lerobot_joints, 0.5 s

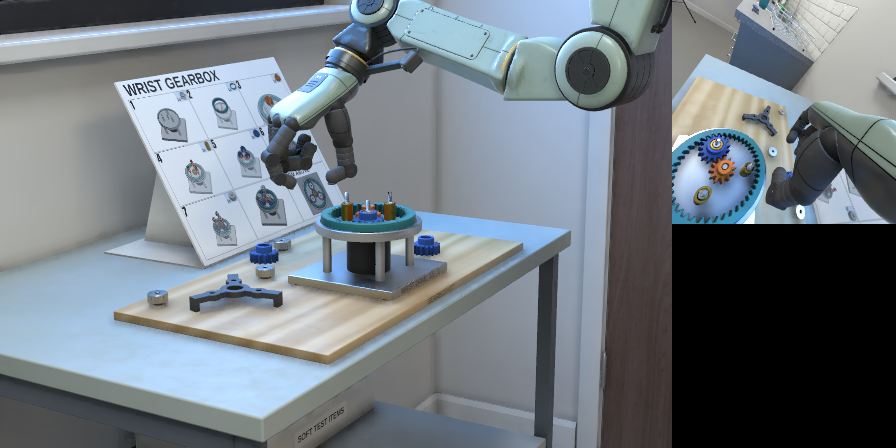R joints -2 11 94 36 -90 -63, 558 146 133, 0 3 -100, 34 94 3, 29, tips 22 23 129, 22 89 130, 8 52 89, -13 48 80. Torso joints 780. Camera -422 1288 451, 62 -75 -24, -78 -63 -2
{"j1.pos": -2.1, "j2.pos": 11.3, "j3.pos": 94.4, "j4.pos": 35.7, "j5.pos": -89.8, "j6.pos": -62.8, "grip.pos": 25, "thumb_x.pos": 22.0, "thumb_y.pos": 22.5, "thumb_z.pos": 128.9, "index_x.pos": 21.8, "index_y.pos": 89.4, "index_z.pos": 130.3, "middle_x.pos": 8.2, "middle_y.pos": 52.2, "middle_z.pos": 89.4, "ring_x.pos": -13.2, "ring_y.pos": 48.5, "ring_z.pos": 79.7, "t1.pos": 780.0}

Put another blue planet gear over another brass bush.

{"j1.pos": -1.5, "j2.pos": 24.8, "j3.pos": 66.8, "j4.pos": 36.6, "j5.pos": -79.4, "j6.pos": -73.7, "grip.pos": 26, "thumb_x.pos": 22.0, "thumb_y.pos": 22.5, "thumb_z.pos": 128.9, "index_x.pos": 22.4, "index_y.pos": 90.0, "index_z.pos": 130.2, "middle_x.pos": 8.3, "middle_y.pos": 52.2, "middle_z.pos": 89.6, "ring_x.pos": -13.1, "ring_y.pos": 48.5, "ring_z.pos": 79.6, "t1.pos": 780.0}
